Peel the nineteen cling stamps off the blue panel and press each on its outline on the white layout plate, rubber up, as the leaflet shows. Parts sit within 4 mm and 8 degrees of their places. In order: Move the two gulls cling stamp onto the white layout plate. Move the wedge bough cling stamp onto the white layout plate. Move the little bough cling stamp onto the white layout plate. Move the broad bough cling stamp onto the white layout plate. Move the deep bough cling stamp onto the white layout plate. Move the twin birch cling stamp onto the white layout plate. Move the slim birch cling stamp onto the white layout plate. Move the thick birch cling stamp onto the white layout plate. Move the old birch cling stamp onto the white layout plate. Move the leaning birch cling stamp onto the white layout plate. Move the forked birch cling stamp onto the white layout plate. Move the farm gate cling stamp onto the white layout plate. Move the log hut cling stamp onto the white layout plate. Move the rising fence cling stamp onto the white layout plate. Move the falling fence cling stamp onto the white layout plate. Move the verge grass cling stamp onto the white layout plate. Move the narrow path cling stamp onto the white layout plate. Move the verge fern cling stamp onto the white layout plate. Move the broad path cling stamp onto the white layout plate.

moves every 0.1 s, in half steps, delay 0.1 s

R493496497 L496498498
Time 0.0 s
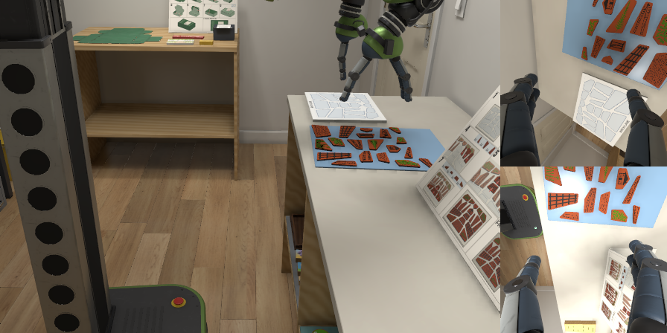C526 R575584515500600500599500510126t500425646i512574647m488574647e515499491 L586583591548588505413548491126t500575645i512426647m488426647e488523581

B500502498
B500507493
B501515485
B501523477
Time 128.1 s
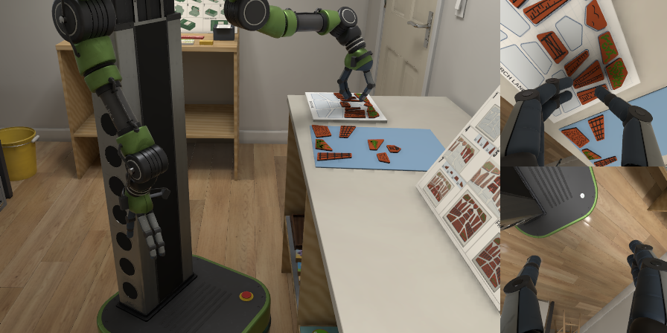C526 R435677500505599486564486424126t500425646i512574647m488574647e413542514 L589617617500600501565501424032t500525645i512476646m488476646e502548593

L525500361498640501500
L525500361498640501500
L525498361499642498500
L523498360500640494500
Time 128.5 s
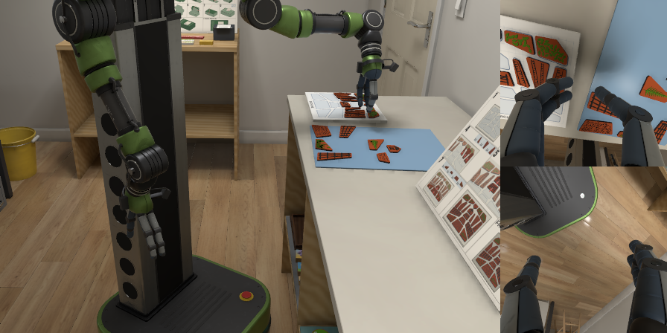C526 R435677500505599486564486424126t500425646i512574647m488574647e413542514 L593617597501600501498501400032t500525645i512476646m488476646e510547594

L523498359502640485500
L521500360502636477500
L521502360504636476500
L520504364506632482500
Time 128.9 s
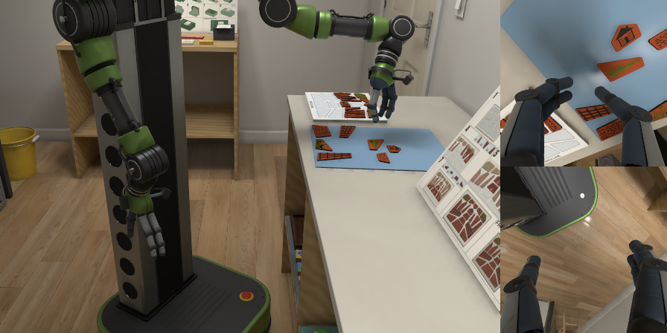C526 R436677500505599486564486424126t500425646i512574647m488574647e413542514 L598617573509600500425507434032t500525645i512476646m488476646e521545589

L518516390509606502500
L514530422510574522500
L511534456511540526500
L505528480508518521500
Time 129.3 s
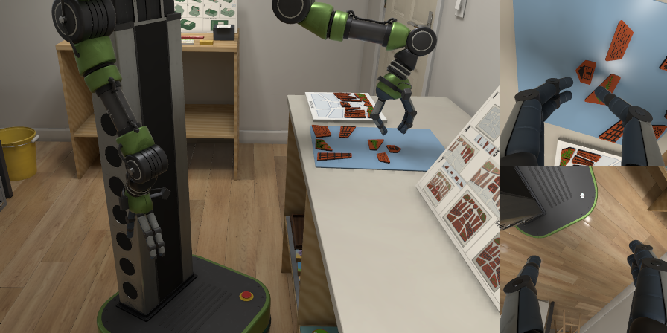C526 R435677500505599486564486424126t500425646i512574647m488574647e413542514 L601620553510599497401510494032t500525645i512476646m488476646e534540580

L500516494505506511500
L496506501
hold
hold
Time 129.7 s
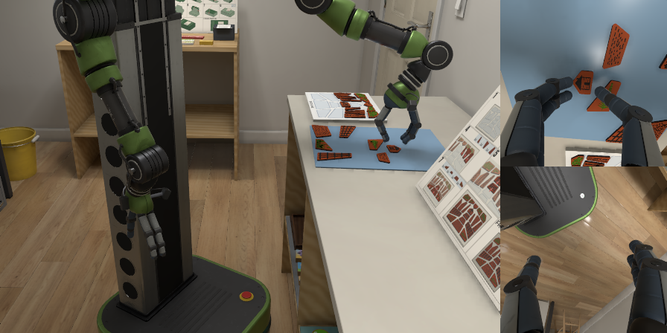C526 R436677500505599486564486424126t500425646i512574647m488574647e413542514 L602624550500600500400500503032t500525645i512476646m488476646e544534575

hold
hold
L500512500498500501500
L500526500
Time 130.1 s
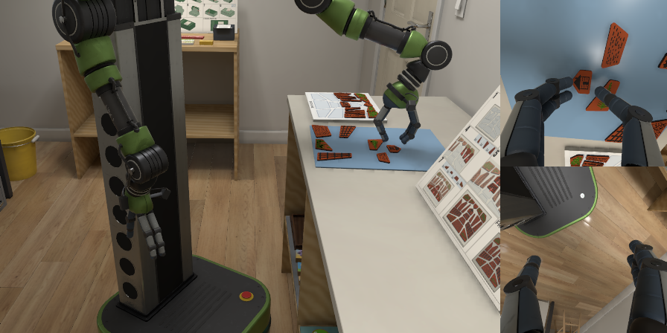C526 R435677500505599486564486424126t500425646i512574647m488574647e413542514 L602624550500600501400500503032t500525645i512476646m488476646e544534575

L498530501
L498524501
hold
hold
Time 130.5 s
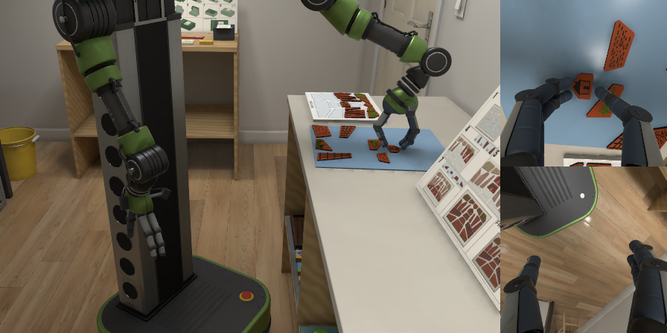C526 R436677500505599486564486424126t500425646i512574647m488574647e413542514 L602629550500600500400500503032t500525645i512476646m488476646e547531574

L498500501
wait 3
Lt500496500i500504500m500505500
hold
Lt500496500i500504500
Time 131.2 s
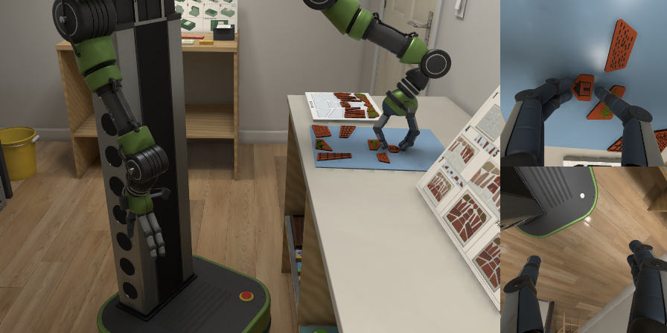C526 R435677500505599486564486424126t500425646i512574647m488574647e413542514 L602629550500600500400500503031t500524645i512477646m488477646e548531574

Lt500496500i500504500m500501500
Lt500496500i500504500m500499500
Lt500496500i500504500
Lt500499500i500501500m500502500
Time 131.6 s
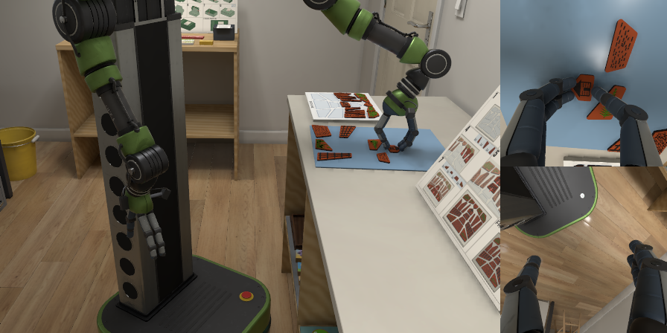C526 R436677500505599486564486424126t500425646i512574647m488574647e413542514 L602629550500600500400500503022t500519645i512481647m488479647e548531574

Lt500496498i500504498m500505498
hold
Lt500495499i500505499m500505499
L498498501t500496499i500505499m500505499
Lt500496499
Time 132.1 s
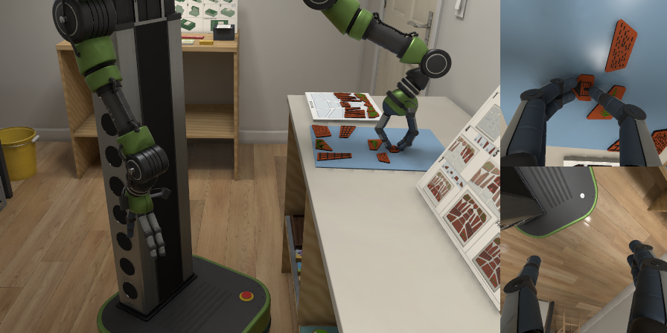C526 R436677500505599486564486424126t500425646i512574647m488574647e413542514 L602629550500600500400500503017t500516644i512482646m488481646e548531574

L496496501t500495498i500506498m500506498
L498494501t500495498
L498486501
L498472501499500498500
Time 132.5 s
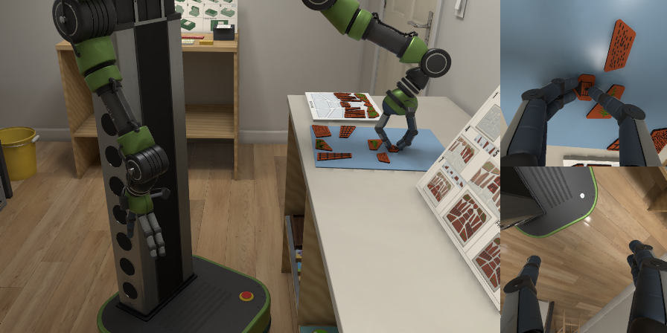C526 R436677500505599486564486424126t500425646i512574647m488574647e413542514 L602629550500600500400500503015t500515644i512484646m488482646e548531574

L497460503495500489500
L496454507491500475500
L491454536489500466500t500494498i500506498m500506498
L486458578492500461500t500493497i500507497m500507498
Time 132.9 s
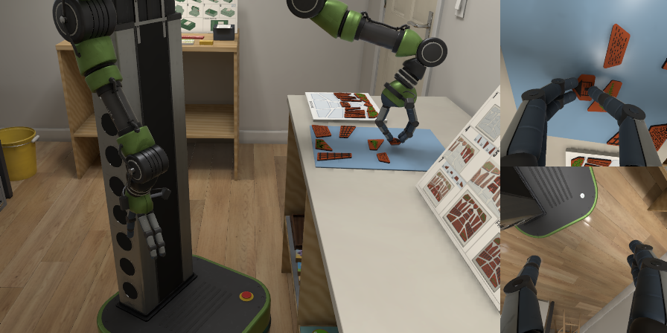C526 R436677500505599486564486424126t500425646i512574647m488574647e413542514 L602623551508600497400508503015t500515644i512484646m488482646e539537577

L482466621497500464500t500491497i500508498m500508498
L483480645503500472500t500491496i500508497
L484490657510498483500
L484498659514498490500m500508497
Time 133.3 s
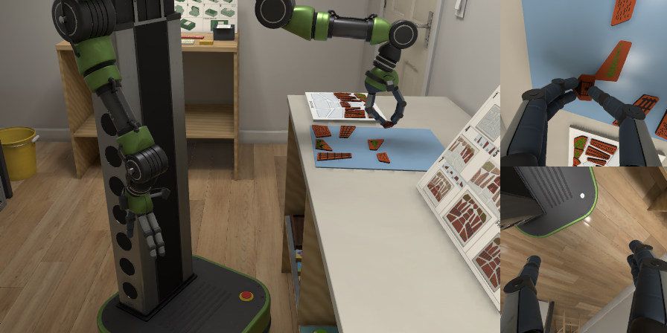C526 R435677500506599486564486424126t500425646i512574647m488574647e413542514 L600617574528596495404529502015t500515644i512484646m488482646e516546588

L485500661515496496500
L485502661515496500500
L485502663514494505500
L483502664514494507500
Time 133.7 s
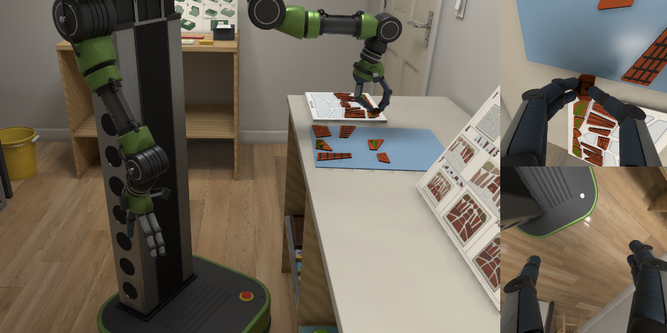C526 R435677500505599486564486424126t500425646i512574647m488574647e413542514 L597617602530595503404529502015t500515644i512484646m488482646e513546592

L485502663513496509500
L485502661509498512500
L490504650505498517500
L491512629497500528500
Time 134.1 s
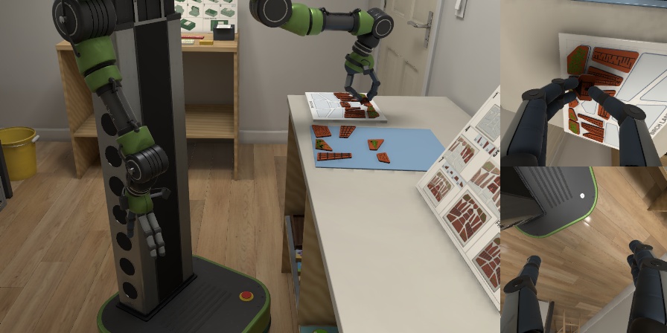C526 R435677500505599486564486424126t500425646i512574647m488574647e413542514 L595618626525597508403525502015t500515644i512484646m488482646e516546596

L494518597494500531500
L497522561491500527500
L498518532492500519500
Lt500493498i500507498m500507498
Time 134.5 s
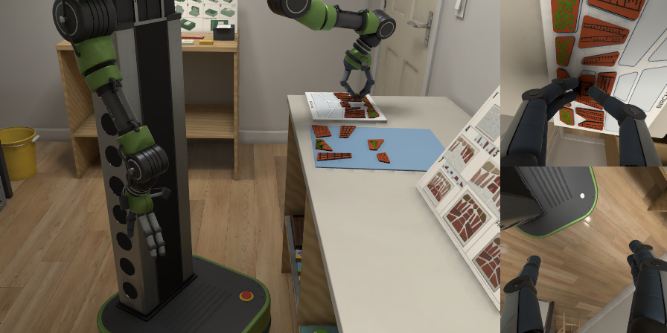C526 R436677500505599486564486424126t500425646i512574647m488574647e413542514 L594621641509600504400509502015t500515644i512484646m488482646e529541605

L497502503t500495498i500505498m500505498
hold
Lt500494498
hold
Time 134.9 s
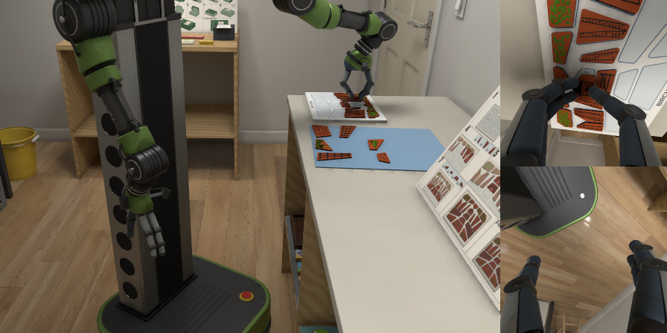C526 R435677500505599486564486424126t500425646i512574647m488574647e413542514 L594622642506600503400506502015t500516644i512484646m488483646e533539607

L500500500
L502512499498498507500t500496499i500503499m500503499
L503520497495498512500t500497499
L503524497495498512500t500498499i500502499m500502499
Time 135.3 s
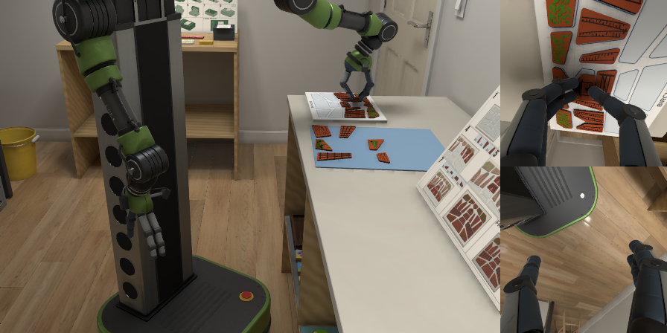C526 R435677500505599486564486424126t500425646i512574647m488574647e413542514 L594623642504600502400504501015t500516644i512484646m488483646e534539607

L501522496m500502500
L499518498t500498500
L498512499t500499500i500501500m500501500
L496506499
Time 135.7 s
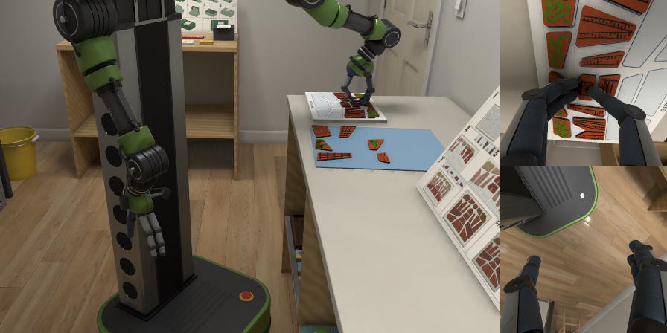C526 R436677500505599486564486424126t500425646i512574647m488574647e413542514 L594627642500600500400500500015t500516644i512484646m488483646e540535610

Lt500498500
Li500502499m500502499
Lt500498499i500503499
hold
hold
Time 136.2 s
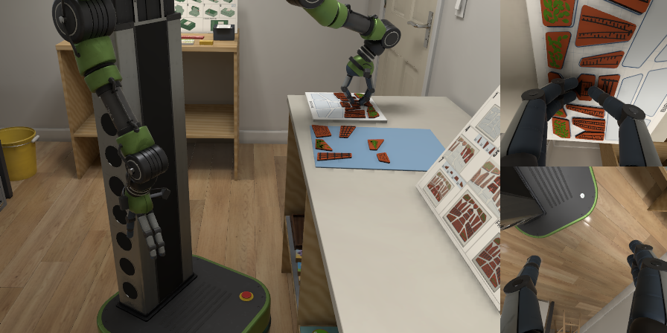C526 R435677500505599486564486424126t500425646i512574647m488574647e413542514 L594627642500600500400500500016t500515644i512484646m488482646e541535610

Lt500499500i500502500
Lt500501501i500501500m500501500
L498502499t500504502i500498501m500499501
L498500499i500497501
L498492499t500505502
L495478497501500498500t500506502i500498500m500499500
L494462493505502488500t500506502
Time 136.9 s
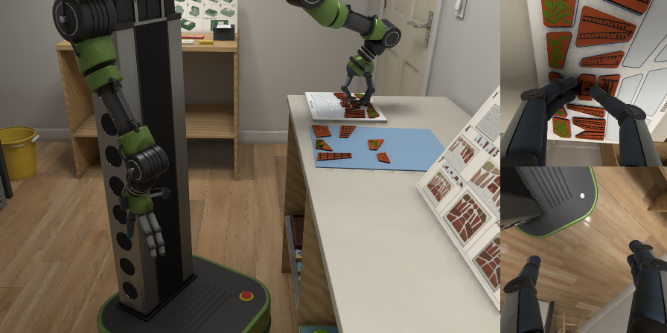C526 R436677500505599486564486424126t500425646i512574647m488574647e413542514 L594627642500600500400500500020t500518645i512481647m488481647e540535610

L489450482514506474500t500501500
L477450450517518469500
L458462404516534473500
L446476365510550485500
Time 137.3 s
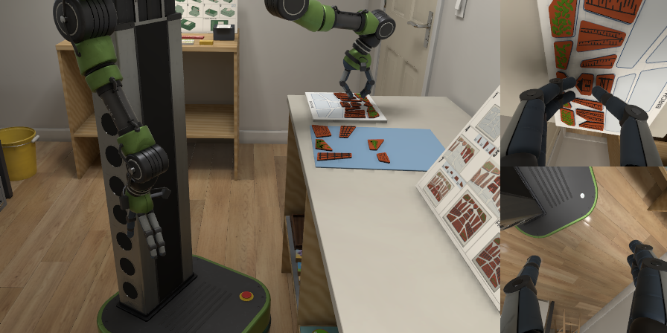C526 R436677500505599486564486424126t500425646i512574647m488574647e413542514 L593619638513599507401513507023t500521646i512481647m488481647e527542603

L440490344507562494500
L441496338504570501500
L440500336503576505500
L439500338502580508500
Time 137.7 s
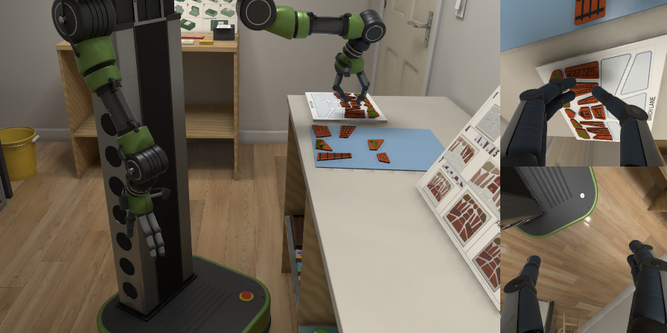C526 R435677500505599486564486424126t500425646i512574647m488574647e413542514 L583617611519598505411516542023t500521646i512481647m488481647e506547592

L439500338503582510500
L439500338503586510500
L440500336504590509500
L440500336505594511500
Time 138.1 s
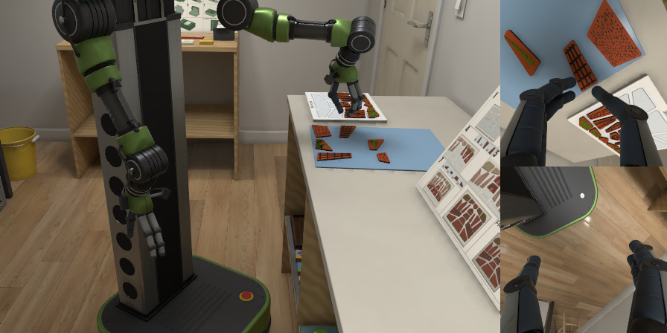C526 R435677500505599486564486424126t500425646i512574647m488574647e413542514 L573617583515599499440510580023t500521646i512481647m488481647e494548591

L440500336506594513500
L445502345506590515500
L451508360507580517500
L460516388506562515500
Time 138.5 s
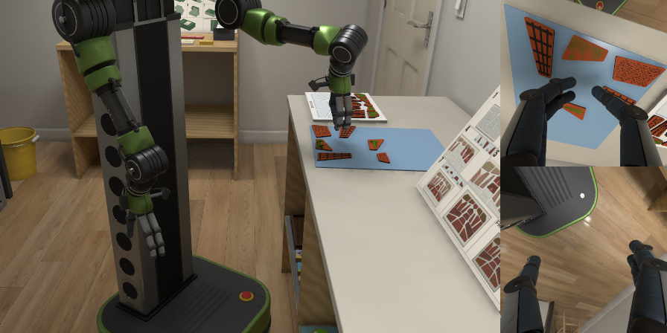C526 R435677500505599486564486424126t500425646i512574647m488574647e413542514 L563617556507600498490503599023t500521646i512481647m488481647e494548593

L474524424505542511500
L484526457502524508500
hold
hold
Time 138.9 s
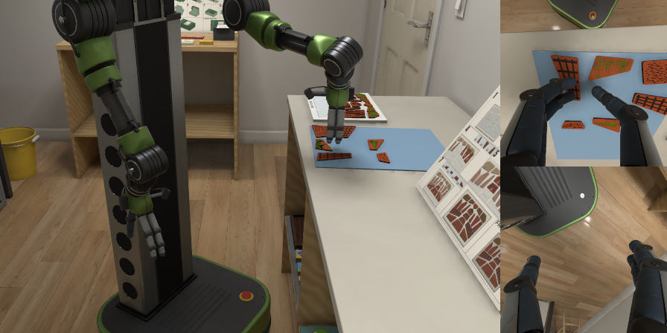C526 R435677500505599486564486424126t500425646i512574647m488574647e413542514 L558621543500600500514499599023t500521646i512481647m488481647e499548589

hold
hold
hold
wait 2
L501500502
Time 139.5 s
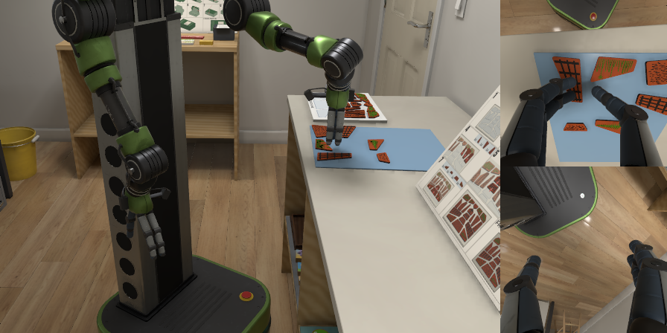C526 R435677500505599486564486424126t500425646i512574647m488574647e413542514 L558622543500600500515500599023t500521646i512481647m488481647e499548588

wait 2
B501497505
B506487517
B514472535
B521459551
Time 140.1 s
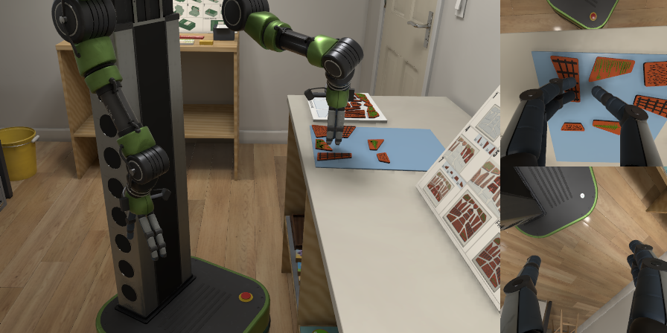C526 R437677497506599486566486426126t500425646i512574647m488574647e413542511 L558622544500600499512501599023t500521646i512481647m488481647e499548587

B525452560
B526451562
B524455557
L502502506500500500500 B519464546
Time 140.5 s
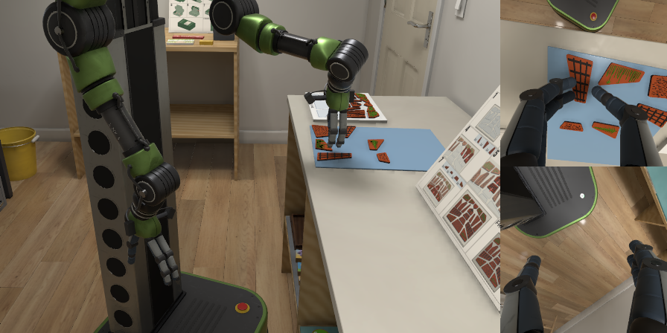C526 R446678471508599488578486439126t500425646i512574647m488574647e420542485 L558622538500600500495500600023t500521646i512481647m488481647e492548573

B512478529
hold
hold
hold
